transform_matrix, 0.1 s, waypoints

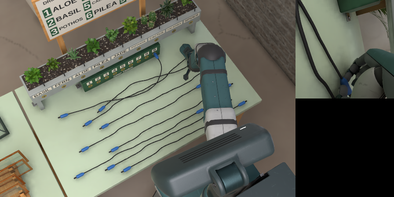R 634 -312 -1, 8 -52 -85, 99 12 2, 2, tips 18 34 105, 19 58 107, 7 44 71. Base. Camera -135 363 1684, 36 -20 -91, -50 -87 -1
matrix: -0.089 0.993 0.079 0.634 0.848 0.118 -0.517 -0.312 -0.523 0.021 -0.852 -0.001; gripper: 0.002; thumb: 0.018 0.034 0.105; index: 0.019 0.058 0.107; middle: 0.007 0.044 0.071
base: 0.000 0.000 0.000

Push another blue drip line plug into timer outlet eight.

matrix: -0.226 0.972 0.059 0.630 0.794 0.220 -0.566 -0.307 -0.564 -0.081 -0.822 0.053; gripper: 0.001; thumb: 0.019 0.049 0.098; index: 0.021 0.044 0.099; middle: 0.007 0.044 0.066
